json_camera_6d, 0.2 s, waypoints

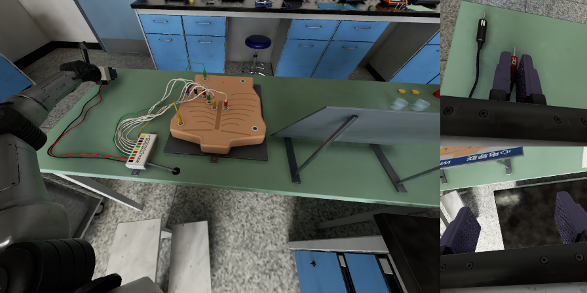R 565 -38 60, 2 16 99, 100 5 -3, 94. L -530 -359 720, 9 -42 90, 99 9 -6, 11. Camera 428, 0 -56 -83
{"right": {"position": [0.565, -0.038, 0.060], "rotation": [0.051, -0.986, 0.159, 0.998, 0.047, -0.030], "gripper": 0.094}, "left": {"position": [-0.530, -0.359, 0.720], "rotation": [0.058, -0.901, -0.430, 0.994, 0.093, -0.061], "gripper": 0.011}}

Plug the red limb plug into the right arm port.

{"right": {"position": [0.565, -0.038, 0.061], "rotation": [0.051, -0.986, 0.159, 0.998, 0.047, -0.030], "gripper": 0.094}, "left": {"position": [-0.520, -0.385, 0.671], "rotation": [0.086, -0.893, -0.441, 0.990, 0.125, -0.060], "gripper": 0.000}}
